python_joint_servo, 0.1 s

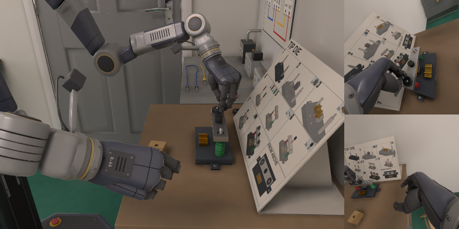R joints 5 12 46 102 48 -95 -7, 448 -295 151, 19 72 -67, 96 -26 0, 31, tips 15 15 125, 15 79 125, 6 44 74, -10 40 66, -21 39 60. L joints -2 37 -8 70 31 -76 -43, 595 55 102, 4 -3 -100, -61 79 -5, 0, tips 7 -49 119, 24 -57 128, 7 -53 127, -10 -43 56, -22 -41 51. Torso joints 592. Base. Camera 511 -721 468, -7 89 -45, 100 6 -3
right.servo_j([0.090, 0.208, 0.795, 1.788, 0.846, -1.656, -0.126])
right.gripper.move(0.031)
right.move_thumb(0.015, 0.015, 0.125)
right.move_index(0.015, 0.079, 0.125)
right.move_middle(0.006, 0.044, 0.074)
right.move_ring(-0.010, 0.040, 0.066)
right.move_little(-0.021, 0.039, 0.060)
left.servo_j([-0.027, 0.649, -0.136, 1.217, 0.543, -1.328, -0.745])
left.gripper.move(0.000)
left.move_thumb(0.007, -0.049, 0.119)
left.move_index(0.024, -0.057, 0.128)
left.move_middle(0.007, -0.053, 0.127)
left.move_ring(-0.010, -0.043, 0.056)
left.move_little(-0.022, -0.041, 0.051)
torso.move(0.592)
base.move(0.000, 0.000, 0.000)

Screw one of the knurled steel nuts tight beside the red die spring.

right.servo_j([0.090, 0.204, 0.795, 1.794, 0.849, -1.657, -0.124])
right.move_index(0.015, 0.079, 0.126)
left.servo_j([-0.023, 0.632, -0.138, 1.232, 0.547, -1.351, -0.752])
left.move_thumb(0.016, -0.048, 0.119)
left.move_index(0.022, -0.048, 0.123)
left.move_middle(0.006, -0.050, 0.121)
left.move_ring(-0.010, -0.041, 0.059)
left.move_little(-0.022, -0.041, 0.053)
